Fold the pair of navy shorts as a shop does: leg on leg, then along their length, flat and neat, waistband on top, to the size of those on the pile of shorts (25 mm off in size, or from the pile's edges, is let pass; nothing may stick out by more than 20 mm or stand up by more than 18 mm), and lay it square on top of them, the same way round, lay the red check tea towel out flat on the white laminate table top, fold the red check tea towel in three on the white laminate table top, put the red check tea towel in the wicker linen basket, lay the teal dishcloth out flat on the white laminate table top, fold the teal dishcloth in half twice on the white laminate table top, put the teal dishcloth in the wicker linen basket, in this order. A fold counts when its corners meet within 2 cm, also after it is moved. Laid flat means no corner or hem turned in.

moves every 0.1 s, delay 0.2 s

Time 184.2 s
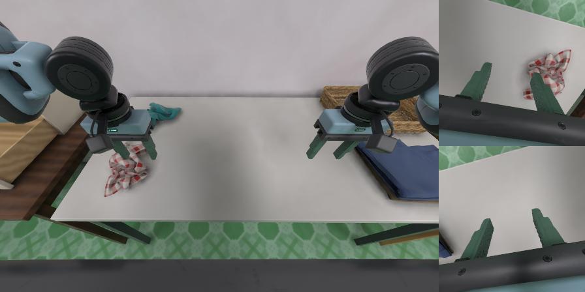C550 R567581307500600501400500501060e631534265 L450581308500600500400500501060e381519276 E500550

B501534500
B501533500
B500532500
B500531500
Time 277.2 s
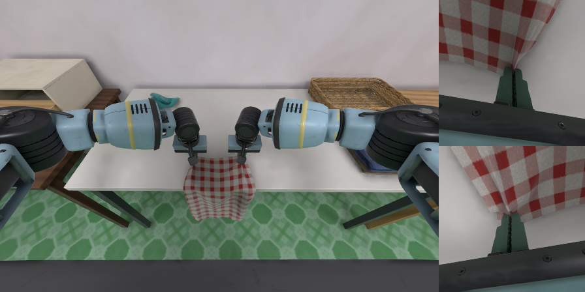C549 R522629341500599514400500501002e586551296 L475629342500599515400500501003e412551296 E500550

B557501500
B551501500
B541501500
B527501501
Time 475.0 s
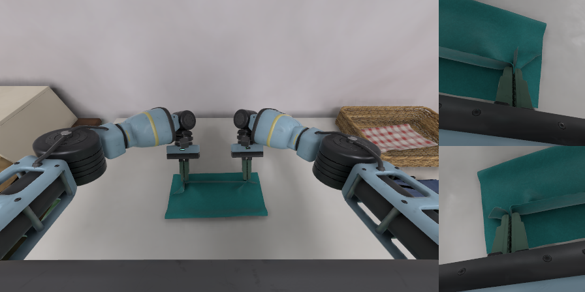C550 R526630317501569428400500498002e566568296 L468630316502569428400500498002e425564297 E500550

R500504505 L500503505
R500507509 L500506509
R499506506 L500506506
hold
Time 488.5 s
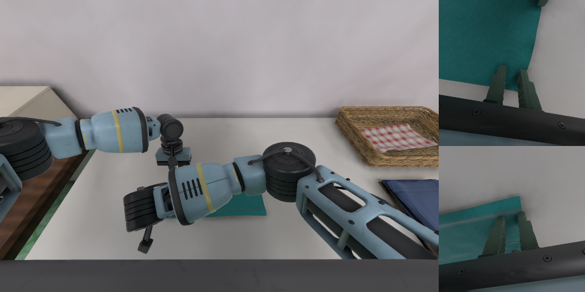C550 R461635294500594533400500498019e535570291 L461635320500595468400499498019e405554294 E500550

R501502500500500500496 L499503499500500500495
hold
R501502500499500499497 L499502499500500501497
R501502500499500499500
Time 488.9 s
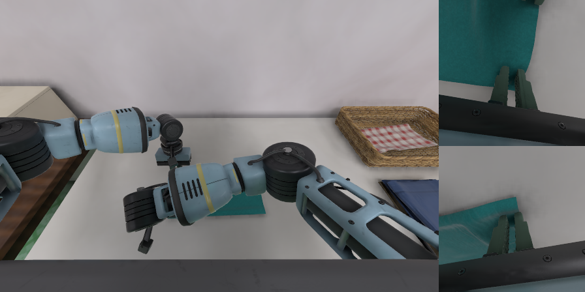C550 R461635294500594533400501498010e535570291 L461635320500595468400500498011e404554294 E500550

R500502500500500500497
hold
L499503500500500500497
hold
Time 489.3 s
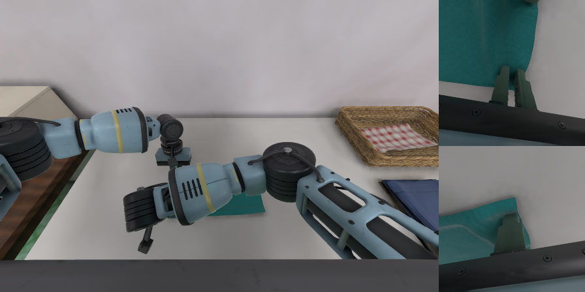C550 R461635294500595533400501498000e535570291 L461635320500595468400499498010e404554294 E500550

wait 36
R501502501
L500502500
R502502500 L501502500
R503502500 L502503500
R504502501 L503503499
R505502501 L504502499
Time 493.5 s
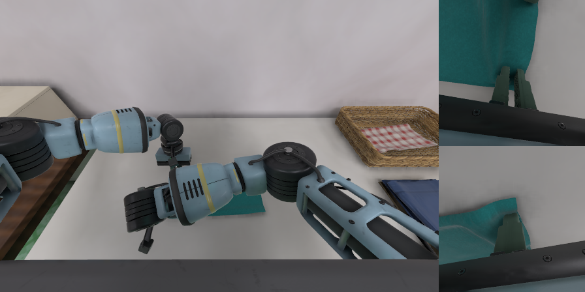C550 R462635294500594533400500498000e536570291 L461635320500595468400499498009e405554294 E500550

R505502500 L504503500
R505502500 L504503500
R504502500 L503502499
R503502501 L503502499
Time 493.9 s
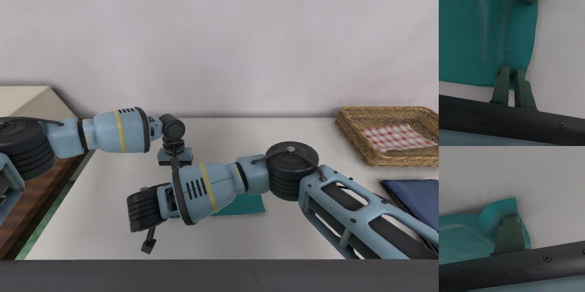C550 R463635294500594533400500498000e537570291 L462635320500595468400499498009e406555294 E500550

R502502501
hold
hold
hold
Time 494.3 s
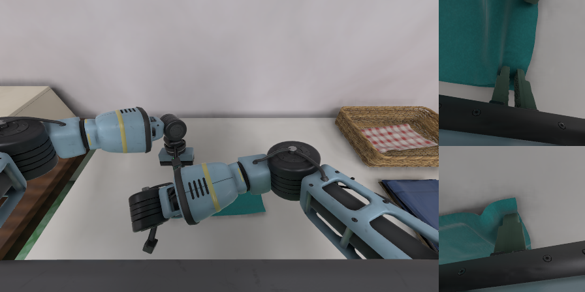C550 R464635294500594533400500498000e538570292 L463635320500595468400499498009e406555295 E500550

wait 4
R500502500 L499503500
R498502500 L497503500
R495502500 L495502500
R492502500 L493502500
R491502500 L492502499
R492502500 L492502499
R492502500 L492502500
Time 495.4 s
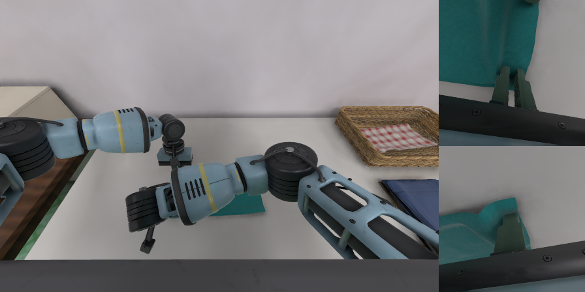C550 R462635294500594533400501498000e536570291 L462635320500595468400499498009e405555294 E500550

R492502500 L492502500
R493502500 L493502500
R494502500e494497499 L495502500
hold
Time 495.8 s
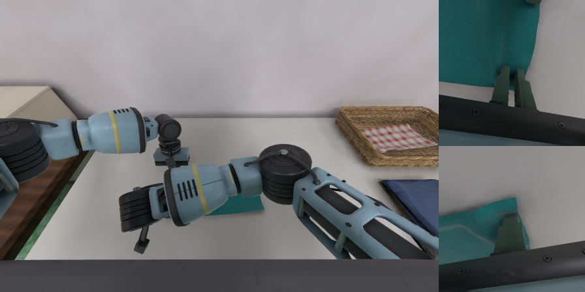C550 R459635294500594533400501498000e533570290 L459635320500595468400499498009e403555293 E500550

hold
hold
R500499500 L499500500499500500504
R500496500 L499499500
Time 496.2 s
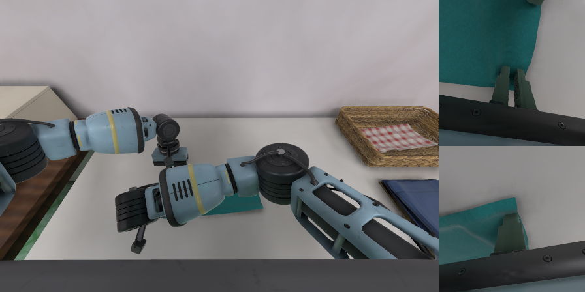C550 R457634294500594533400501498000e531569290 L458634320500595468400499498009e402554293 E500550

R500494501 L499497500
R500493501 L500496500
L500497500
hold
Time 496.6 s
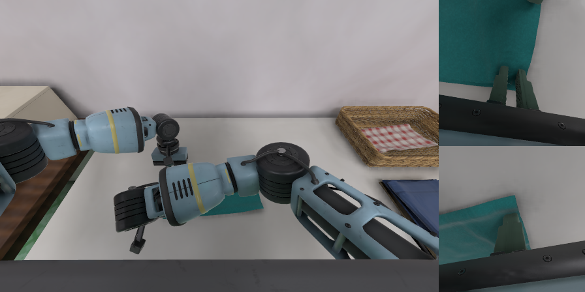C550 R457633294500595533400501498000e532568290 L458634320500594467400499498013e402554293 E500550

hold
hold
Re502511497
Re504523493
Re504528490 Le501496501
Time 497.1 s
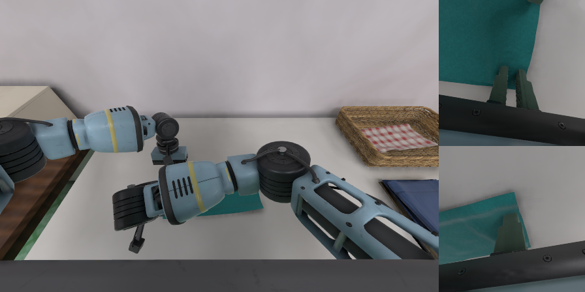C550 R457632294500595533400501498000e532568290 L458633320500594467400499498013e402554293 E500550

R501500499e503526488
Re502525487
R500500500500500500540e500524486 L500500500500500500535
R500500500501500499540e499517489 L500500500502500500500
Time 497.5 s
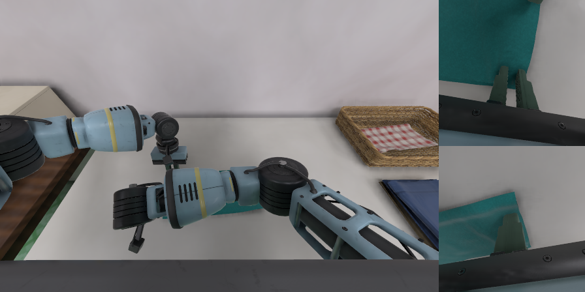C550 R457632294500595533400501498000e533578286 L458633320500594467400499498013e402552293 E500550

R500500498502500499540 L499500500504499500500
R501499497503499498531 L499500500506499499500
R501498496504499498500 L499499501508498499500
R501497496505499498500 L499499501509498499500
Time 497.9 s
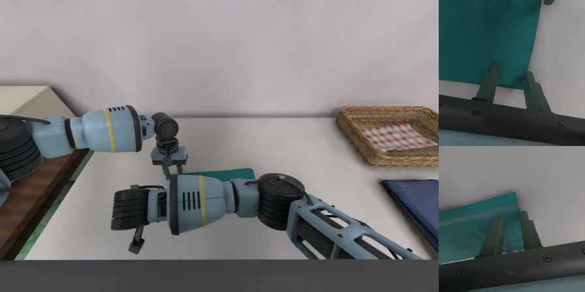C550 R457632294501594534400502498032e533585282 L458633320500595470400500497043e401552293 E500550

R501498495505499498500 L498499501509498499500
R501498496504499498500 L498499500509498498500
R501498496504499497500 L498499500509498498500
R501498497504499497500 L499499500508498499500
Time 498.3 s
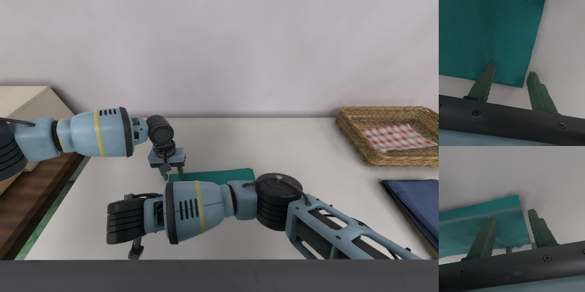C550 R458631292503592540400505497048e532585282 L457632320503598482400502494048e396551290 E500550

R501499497503499499500 L499499501506498499500
hold
R500500500
R500500500500500499500
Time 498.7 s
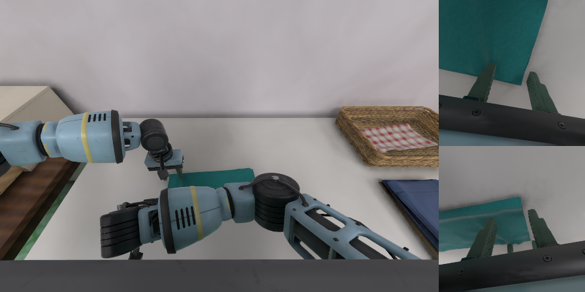C550 R458630290505589545400508495048e530584281 L457632321505600494400505492048e392550288 E500550

R500500500
hold
R500501500 L500501500
R500503500500500501500 L499503500501500501500
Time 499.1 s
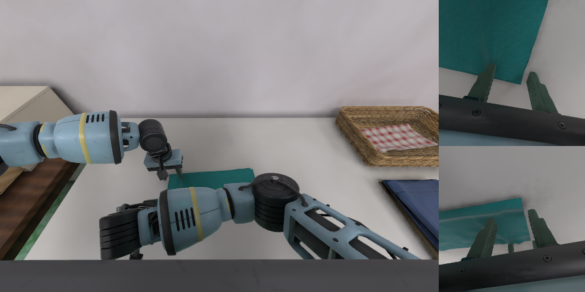C550 R458630290506589545401509495048e530584281 L456632321506600495401505491048e391550288 E500550

R499506501 L499504500
R499507501500499501500 L499505499501500501500
R500508500 L499506499501500501500
R500509500500500501500 L499506500
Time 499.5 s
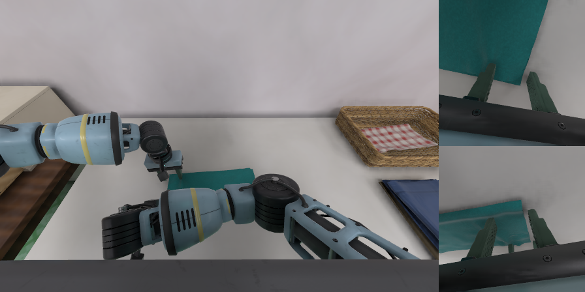C550 R458632290505589545400508495048e530585281 L456633321505600496400504491048e392550288 E500550

R500507501 L499506500
R500505501 L500505500
hold
hold
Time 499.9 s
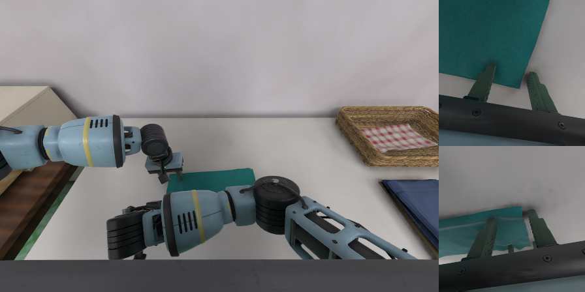C550 R458634291504589545400507495048e531586280 L456635321504600497400504492048e392551288 E500550

R500505500 L499504500
R501505500500500499492 L499504500500500501492
R502505501 L501504500
R504504501499500498500 L502504500499500500492
R507504501499501497492 L502504500499500500492
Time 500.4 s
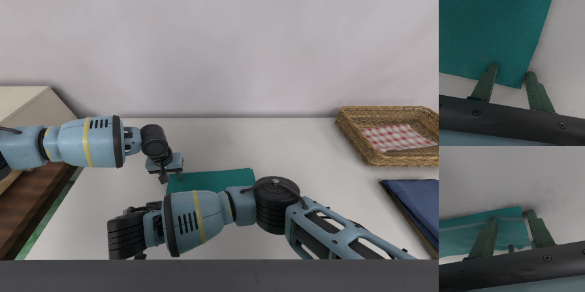C550 R458634291503589546400506495045e531586281 L456635321504600497400504492043e392551288 E500550

R508504501 L502504500499500500494
R508504502500501498495 L502504500
R508504502 L502504500
R507504502499500497500
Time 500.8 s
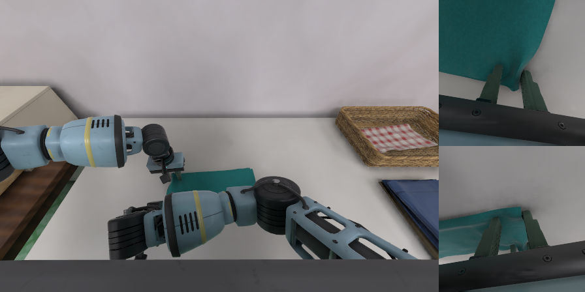C550 R459634290503589546400506495031e532587281 L458635321505600497400505492029e392552288 E500550

L501504499
hold
R504504502500501498500
hold
hold
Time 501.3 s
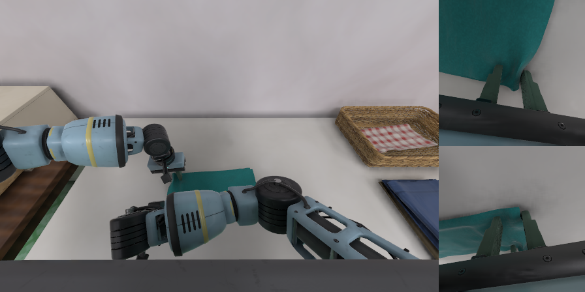C550 R459634290504589545400507495030e533587281 L458635321505600497400505492029e393552288 E500550

R503503502500500499500 L501504500499500500492
R502502502500499500500 L502504500499500499500
R501502502500499501500 L503504499500500499492
R501502502500499502500 L502504499500500499494
R501502501500499502500 L501504499499500499500
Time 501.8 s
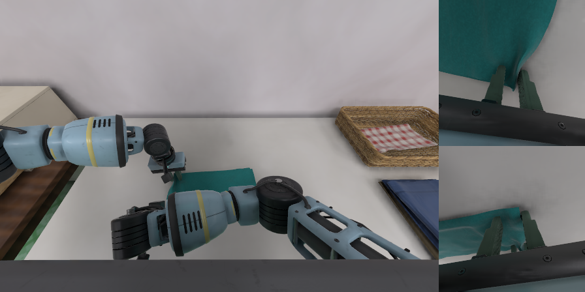C550 R459634290502589545400505494030e533587281 L459635321507600497401506492018e393552288 E500550

hold
L500504499
R500500500 L500500500500500500500
hold
hold
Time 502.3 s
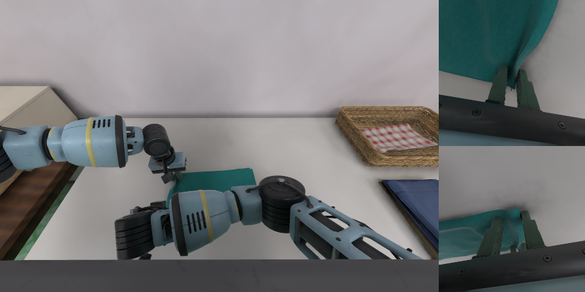C550 R459634291499589546400503493029e535587281 L459635321508600497401508492016e393552288 E500550

hold
hold
R501502501500500501492 L501503500499500499494
R503502502 L503505500
R503502501500499501495 L503505500499500499495
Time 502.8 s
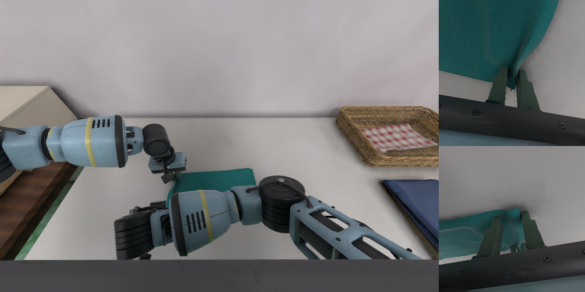C550 R459634290500589545400503493029e535587281 L459635321508600497401508492015e393552288 E500550

R503502501 L503504500
L502504500500500499497
R502502501
R502502501
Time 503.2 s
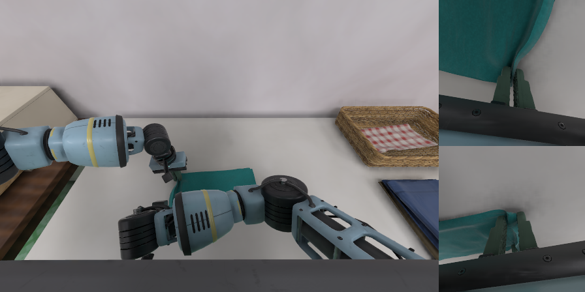C550 R460634291498589546400502492017e536588282 L460635321509599496401509492007e393553288 E500550

R502502501
L501504500499500500497
hold
L500504500500500500500
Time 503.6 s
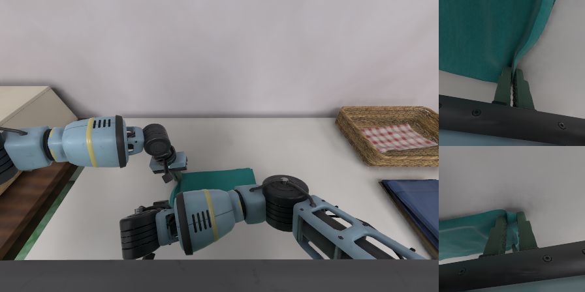C550 R461634291498589546400502492017e537588282 L461635321510599497401510492005e393553288 E500550

hold
hold
R502502501499500500493
hold
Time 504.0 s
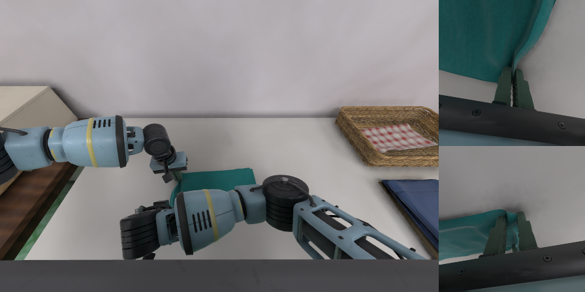C550 R461634291498589546400502492017e537588282 L461635321511599497401510492005e393553288 E500550

R503502501500500500495
hold
R503503500
hold
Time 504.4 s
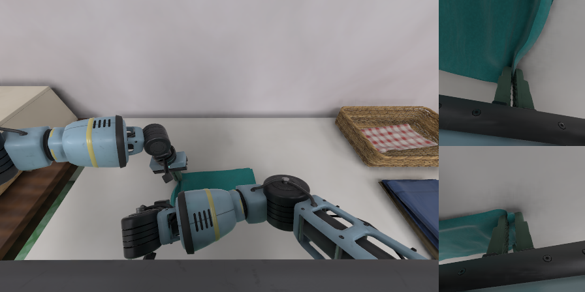C550 R461634291498589545400502492011e538588282 L461635321511599497401510492005e393553288 E500550

R502502500499500499496
R502502501
hold
hold
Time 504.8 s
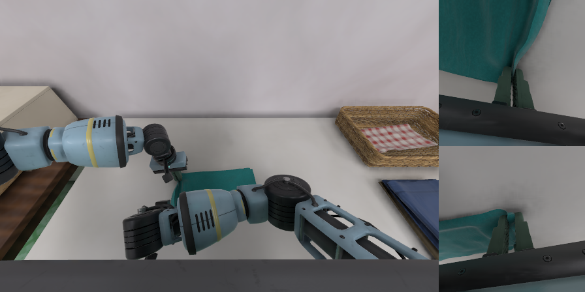C550 R462634291498589546400502492011e538588282 L461635321511599497401510492005e393553288 E500550

hold
R503499500500502498500 L502500500499500500500
R506494500500503495500 L504496501498500499500
R509488501500504493500 L507489502497500497500
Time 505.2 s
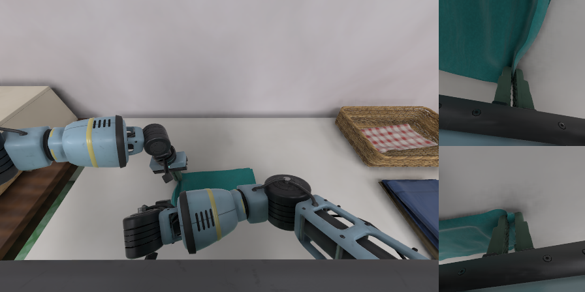C550 R462634291498589545400502492011e538588282 L461635321511599497401510492005e393553288 E500550

R510483501499504493500 L509483501497500496500
R511482501498503494500e497485508 L511481501497500497500
R511483501498502495500e500480512 L510482500497500498500
R509486501498501497500e501482511 L509486501498500498500
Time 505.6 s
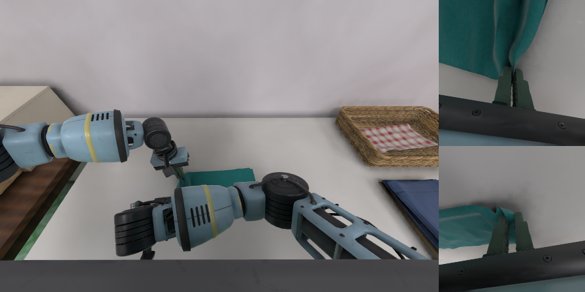C550 R466630291508589545401511497011e536586283 L464631321514599493401514491005e393552288 E500550

R506490500498501498500e501488508 L506490501498500498500
R503495500e500493504 L503494500
L501498500500500500500
hold
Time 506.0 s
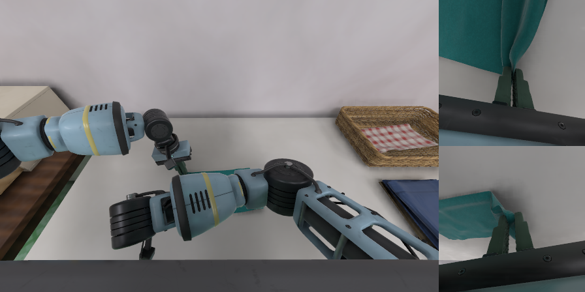C550 R470623291514590542401516499011e536578287 L468624322517598489402516490005e395550289 E500550

hold
hold
hold
R505496501500499500500e505493505 L504497500
R511491502500498501500e511484512 L509492501500500501500
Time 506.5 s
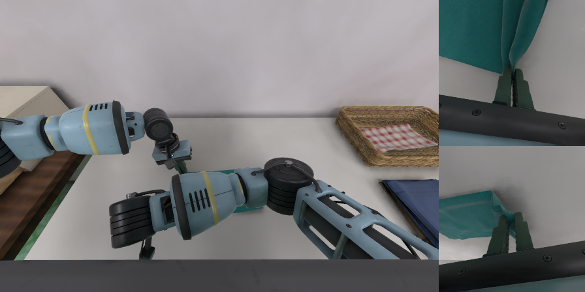C550 R470623292514590542401516499011e536578287 L468624322517598489402516490005e395550290 E500550

R517486503500497501500e517475517 L515486502
R522484503499497501500e521469518 L519483502500500501500
R524483503499496501500e523464517 L521482503500500501500
R525484503499496501500e525463515 L523484503500500502500
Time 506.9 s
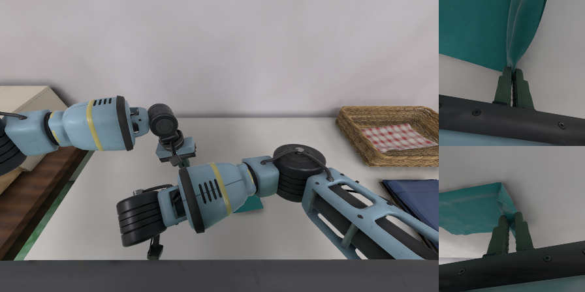C550 R474620292512590542401515496011e541572292 L471621322517598489402515490005e398548291 E500550

R525487503499498504500e530465513 L524487502499500505500
R526490503499499508500e537476509 L525489503499500508500
R527492503498499510500e545490505 L526492503499500510500
R527494503498500511500e549499501 L527493503499500511500
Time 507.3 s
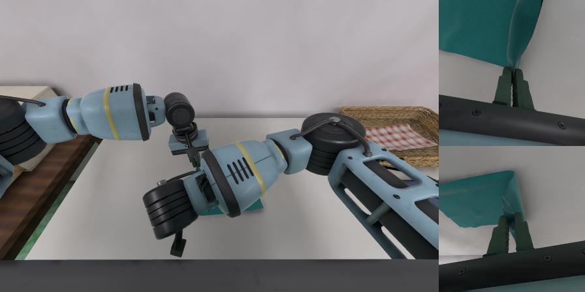C550 R486613294505591542401510491011e552557298 L482613323511599488401510490005e407545296 E500550

R527494504499500511500 L527494502499500511500
R526495503499500510500 L526495502499500511500
R522496502499500508500 L522496502500500509500
R516498502499500506500 L516497502500500506500e529494501
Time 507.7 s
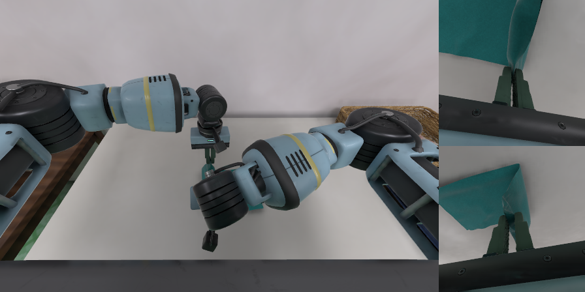C550 R498609295490591540401494490011e573554299 L494610324495599487401494490005e425541300 E500550

R507499501 L507498501500500503500
R501500500500500501500
hold
hold
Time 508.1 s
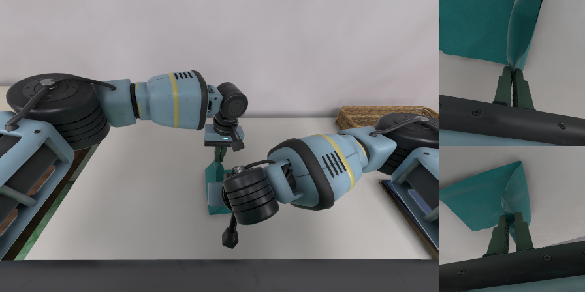C550 R503608295483591539401486490011e586555296 L499609325487598486402486490005e438539301 E500550

hold
hold
hold
R499500500 L499500500 B500499500
R498500500 L498500500 B500498500
